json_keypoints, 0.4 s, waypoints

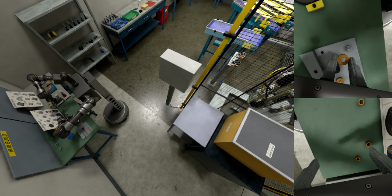R 435 -269 976, 0 0 -100, 100 6 0, 110. L 402 176 930, 0 0 -100, -90 45 0, 25. Base. Camera -126 1110 2245, -25 -35 -90, -69 72 -9
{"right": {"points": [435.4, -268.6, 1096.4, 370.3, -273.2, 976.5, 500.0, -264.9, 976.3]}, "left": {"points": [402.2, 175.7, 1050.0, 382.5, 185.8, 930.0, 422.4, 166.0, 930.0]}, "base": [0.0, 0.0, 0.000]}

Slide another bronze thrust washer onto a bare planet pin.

{"right": {"points": [435.9, -269.4, 1096.0, 370.8, -274.0, 976.2, 500.5, -265.6, 975.8]}, "left": {"points": [465.8, 19.4, 1076.2, 451.2, 26.8, 956.1, 481.2, 11.9, 956.2]}, "base": [-0.2, 0.0, 0.000]}
